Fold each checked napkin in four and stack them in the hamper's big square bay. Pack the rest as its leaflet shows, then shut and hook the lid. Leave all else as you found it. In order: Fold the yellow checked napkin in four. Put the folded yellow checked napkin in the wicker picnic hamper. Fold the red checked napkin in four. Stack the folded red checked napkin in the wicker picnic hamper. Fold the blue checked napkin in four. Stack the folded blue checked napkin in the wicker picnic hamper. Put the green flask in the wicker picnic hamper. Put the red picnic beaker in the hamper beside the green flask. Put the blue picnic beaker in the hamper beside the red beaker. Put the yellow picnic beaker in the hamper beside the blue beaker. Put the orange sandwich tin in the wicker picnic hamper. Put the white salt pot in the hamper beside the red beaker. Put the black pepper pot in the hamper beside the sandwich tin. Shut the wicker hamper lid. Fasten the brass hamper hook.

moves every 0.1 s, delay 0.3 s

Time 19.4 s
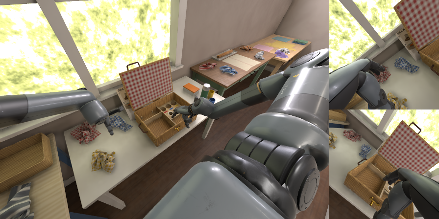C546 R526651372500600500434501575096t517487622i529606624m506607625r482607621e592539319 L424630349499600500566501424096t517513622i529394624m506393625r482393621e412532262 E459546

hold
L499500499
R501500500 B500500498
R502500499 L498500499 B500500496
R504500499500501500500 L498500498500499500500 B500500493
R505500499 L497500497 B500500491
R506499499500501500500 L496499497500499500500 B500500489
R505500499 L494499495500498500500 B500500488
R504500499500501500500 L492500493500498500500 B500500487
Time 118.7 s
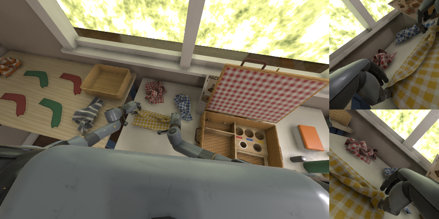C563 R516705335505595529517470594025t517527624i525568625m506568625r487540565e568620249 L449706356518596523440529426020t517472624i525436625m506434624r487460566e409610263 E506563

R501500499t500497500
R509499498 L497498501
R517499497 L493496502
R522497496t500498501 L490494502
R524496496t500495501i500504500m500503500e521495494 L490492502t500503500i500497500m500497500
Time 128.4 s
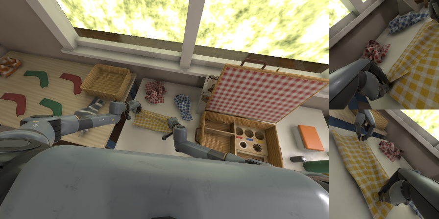C563 R510706321500600500478500598000t516543624i524552625m506548625r486543557e579617249 L449706354500600500437500422000t518458622i525442625m506444624r486458556e402596282 E506563

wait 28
Rt502513494i500494497m500497497r500499502
Rt501495499i501507500m500512501r500499505
Rt500481500i501515500m500517500r500497507
Rt500481501i502517500m500521502r500498507
R500502500t500484501m500513500r500499505
R500505499t500493500r500500503
R500506499
R500506499t501497500i500503500m500502500
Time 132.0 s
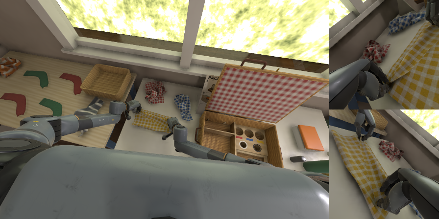C563 R510706321500600500478500598023t517527624i525567625m506567625r487540564e579617249 L449706354500600500437500422000t518458622i525442625m506444624r486458556e402596282 E506563

Rt501497500m500502500
Rt501496500i500504500
Rm500502500
Rt501501501i500500501m500499501
Rt501503500m500499500
Rt502510498i500496499m500496499r500500498
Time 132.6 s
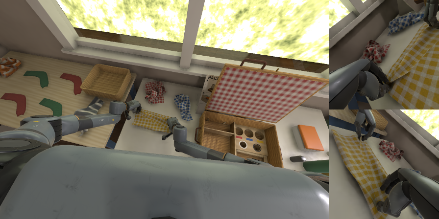C563 R510707322500600500478500598029t516524623i526569624m506570624r487540566e578617250 L449706355500600500437500422000t518458622i525442625m506444624r486458556e402597282 E506563

Rt502519495i499492498m500491497r500500497
Ri499492498
Rt501512497i499494499r500500497
Rt501506499i500495500m500496500r500500497
R502504498i500496500m500497500r500500497
Rt500500501r500500497
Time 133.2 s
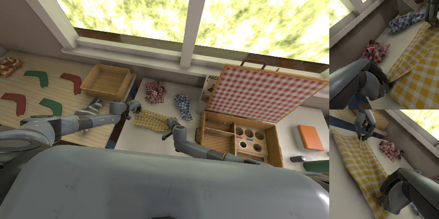C563 R510707322500600500478500597006t518540620i525562623m506562622r487540564e578617249 L449706354500600500437500422000t518458622i525442625m506444624r486458556e402596282 E506563

Rt499488505i500503502m500503503r500500506
Rt499493503i500503501m500502502r500500506
Rt499490503i500504502m500503502
Rt499496501m500502501
Rt500499501i500502501m500501501r500500498
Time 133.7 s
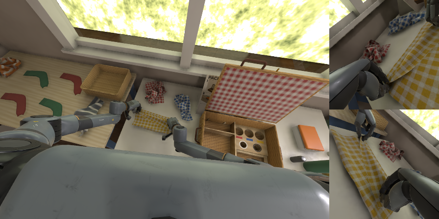C563 R510707322500600501478499597000t518542620i524558623m506559622r487540561e578617249 L449706354500600500437500422000t518458622i525442625m506444624r486458556e402596282 E506563

Rt500504499i500499500m500498500r500500497
Rt501510497i500497499m500495498
Rt501513495i500495498m500494497r500500497
Ri500495499m500495498r500500497
hold
Rr500500497
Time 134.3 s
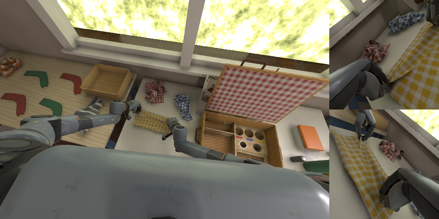C563 R510707322500600501478499597000t518543621i524557623m506558623r487540563e578617250 L449706354500600500437500422000t518458622i525442625m506444624r486458556e402597282 E506563

Rt499493504i500501502m500501503r500500506
Rt499494504i500500501
Rt500496503i500499501m500499502
Rt500501502i500497501m500497501
Rt500501501m500496501
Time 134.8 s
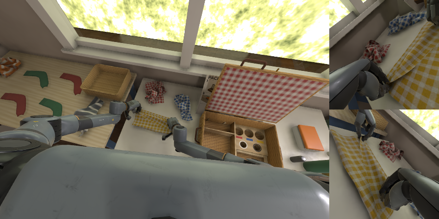C563 R510707322500600501478499597000t517545620i524556623m506554622r487540561e578617250 L449706354500600500437500422000t518458622i525442625m506444624r486458556e402596282 E506563

R502503498499499500500t500488500i501507500m500508500e503498504
R501500498499496500500t501481499i502517501m500516500
R499495500500494500500t501472498i502518499m500522499
R498491501500493500500t500470498i503526498m500520500
R498491501500493500500t499481500i502519498m500517500
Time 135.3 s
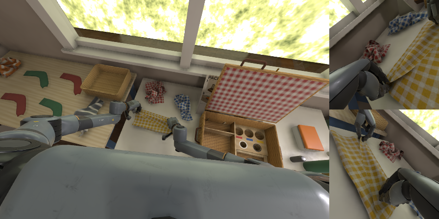C563 R510707322500600500477499597000t517542624i524555625m506553625r487540567e579617250 L449706354500600500437500422000t518458622i525442625m506444624r486458556e402597282 E506563

R497492501500494500500t499489501i501513500m500513500
R497494501500494500500i500504501 L500500500
R498496501500493500500t500499501
R498498502500492500500
R497500502500489500500
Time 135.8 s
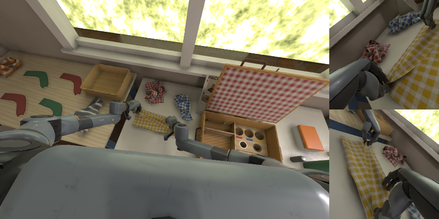C563 R509703322500600500466499594060t517508623i527586624m506583624r487540567e583614253 L449706354500600500437500422000t518458622i525442625m506444624r486458556e402597282 E506563

R497500502500486500500
R497500502500486500500
R496500503500486501500
R496501503500486501500
R496500502500486501500
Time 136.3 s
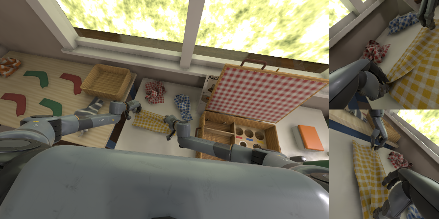C563 R507702322500600501448499586063t517507624i527587625m506587624r487540567e586611259 L449706354500600500437500422000t518458622i525442625m506444624r486458556e402596282 E506563

R496500502500486500500
R496501503500486500500
R497501503500486501500
R497501501500485501500
R499501501500486500500
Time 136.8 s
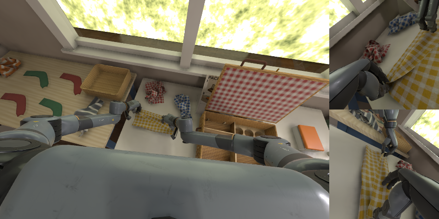C563 R505702324499600501427498569063t517507624i527587625m506587624r487540567e588606269 L449706354500600500437500422000t518458622i525442625m506444624r486458556e402596282 E506563

R499502501500489500500
R500503500
R500504500
R500506500
R500507500
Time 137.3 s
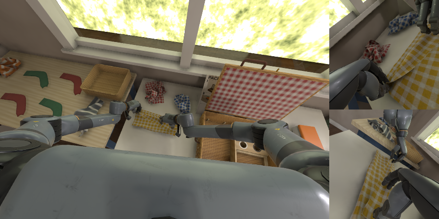C563 R504703324498600501412498548063t517507624i527587625m506587624r487540567e586600280 L449706354500600500437500422000t518458622i525442625m506444624r486458556e402597282 E506563

R500508500
R500506500
R500503500
hold
hold
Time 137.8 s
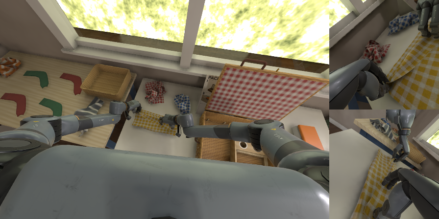C563 R504707324498600501412498547063t517507624i527587625m506587624r487540567e584601279 L449706354500600500437500422000t518458622i525442625m506444624r486458556e402596282 E506563

Rt500503500i500498500m500498500
Rt501505500i500497500
Rt501513500i500493500m500494500r500500497
Rt501521498i499490500m500491499
Rt501521498i499491500m500491499r500500497
Ri499492499m500492499r500500497
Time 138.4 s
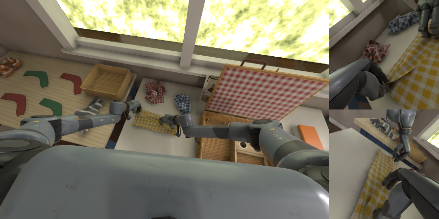C563 R504707325498600501412498547062t516507624i527585625m506585624r487540567e584601280 L449706354500600500437500422000t518458622i525442625m506444624r486458556e402597282 E506563

Rt501505499i500494499m500494500r500500497
Rt500500501r500500497
Rt500498501r500500497
Rt500497501i500499501m500499501r500501498
Rt500496501i500500501m500500501
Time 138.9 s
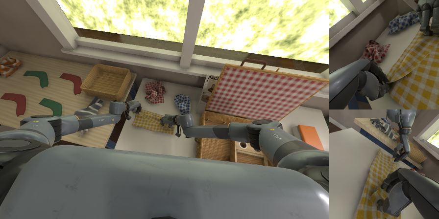C563 R504707324498600501412498547029t517528622i526573624m506573623r487540562e584602279 L449706354500600500437500422000t518458622i525442625m506444624r486458556e402597282 E506563

Rt500492501i500504501m500504501r500500503
Rt499488501i501508500m500508500r500499506
Rt499488501i501509500m500508500
Rt500489501r500500505
Rt500490500
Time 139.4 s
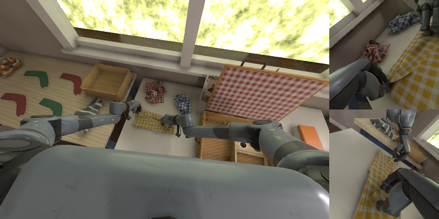C563 R503707325498600501412498547030t517525623i526571625m506572624r487541560e584602279 L449706354500600500437500422000t518458622i525442625m506444624r486458556e402597282 E506563

Rt500492500
Rt500493500
Rt500500501i500499500
Rt500508500i500497500m500498500r500500499
Rt501515498i500494499m500495499r500500497
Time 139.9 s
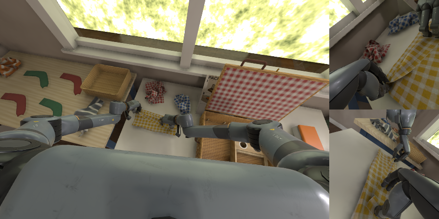C563 R503707325498600501412498547051t517512623i527580625m506580624r487540567e584602279 L449706354500600500437500422000t518458622i525442625m506444624r486458556e402597282 E506563

Rt501521497i499492499m500492498
Rt501516498m500493499r500500497
Rt501508499i500496500m500495500r500500497
Rt500501500i500497500r500500497
Rt500498501r500500497
Rt500497501r500500497
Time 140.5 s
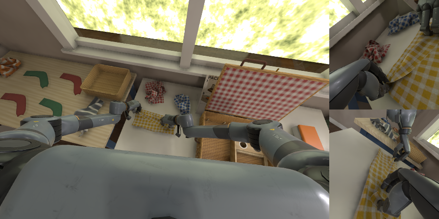C563 R504707324498600501412498547030t517527622i526573624m506574623r487541564e584602279 L449706354500600500437500422000t518458622i525442625m506444624r486458556e402597282 E506563

Rt500497501m500500501
Rt500495501i500501501m500501501r500500501
Rt500492502i500503501m500503501r500500505
Rt499490502i500504501m500504501r500499506
Rt499490501i500504500m500503500r500500506
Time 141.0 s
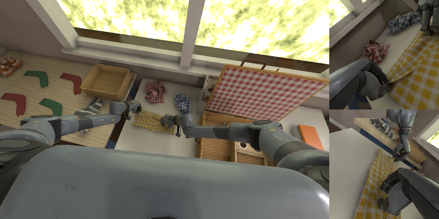C563 R504707324498600501412498547024t517530622i526570624m506570624r487541559e584602279 L449706354500600500437500422000t518458622i525442625m506444624r486458556e402597282 E506563

Rt499491501r500500503
Rt500492500i500501500
Rt500493500
Rt500498500i500498500m500498500
Rt500505500m500499500
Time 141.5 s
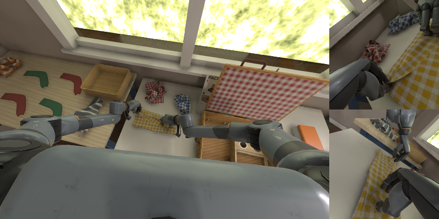C563 R504707325498600501412498547036t517522623i526574625m506574624r487540566e584602279 L449706354500600500437500422000t518458622i525442625m506444624r486458556e402597282 E506563

R501502499t501511499i500496499m500496499r500500498
Rt501517497i500494499m500494498r500500497
Ri500494499
Rt501508499r500500497
Rt500501500m500498501r500500497
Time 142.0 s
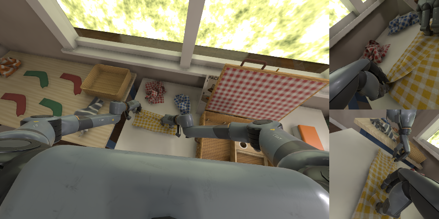C563 R504707324498600501412498547034t517522623i526573624m506573624r487540566e584602280 L449706354500600500437500422000t518458622i525442625m506444624r486458556e402597282 E506563

Rt500498501i500499500m500500501
Rt500497501m500500501r500500497
Rt500496502r500501498
Ri500500501m500501501
Rt500496501r500501501
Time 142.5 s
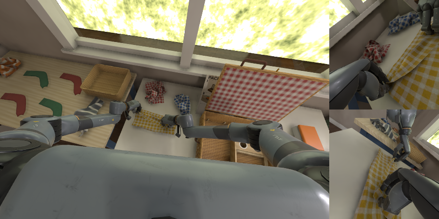C563 R504707324498600501412498547017t517534621i525568624m506567623r487540561e584602279 L449706354500600500437500422000t518458622i525442625m506444624r486458556e402597282 E506563

Rm500500501r500500503
Ri500499500m500499500
Rr500499503
Rt500499501
Rt500504499i500497499m500497499
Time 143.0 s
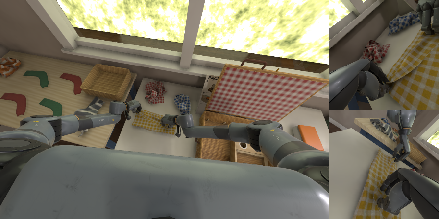C563 R504707324498600501412498547020t517531623i525568625m506568625r487541561e584602279 L449706354500600500437500422000t518458622i525442625m506444624r486458556e402597282 E506563

Rt500508498i500495499m500495498r500501498
Rt500509498i500494499r500500497
Rt501509498i500495499m500496499r500500497
Rt501511497i499493498m500495499r500500497
Rt501509497i499493498m500494499
Rt501508497i499493498r500501498
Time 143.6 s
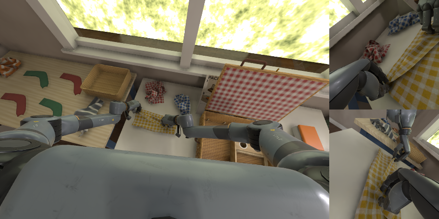C563 R504707324498600501412498547011t517537621i525565624m506563623r487541562e584602279 L449706354500600500437500422000t518458622i525442625m506444624r486458556e402597282 E506563

Ri499492498m500495498r500501498
Rt501507497
Rr500501498
Rt501507498m500496499
hold
Ri499492498
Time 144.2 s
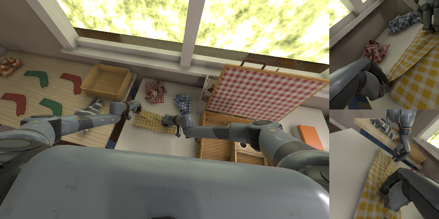C563 R503707324498600501412497547000t518545619i525561624m506558622r487542557e584602279 L449706354500600500437500422000t518458622i525442625m506444624r486458556e402597282 E506563

Rt501507497i499491498m500496499
Rt501508497
R502496499500502500500m500495498 L500496498
R503487497500507499500i499491497 L500488495
R502480496499510499500t501508497i499491497 L499482492
R502478495499510498500e515494497 L499481490
R502480495500511499500e513496494 L499482489
R502483495500512500500i499491497m500497499e511501488 L499484490
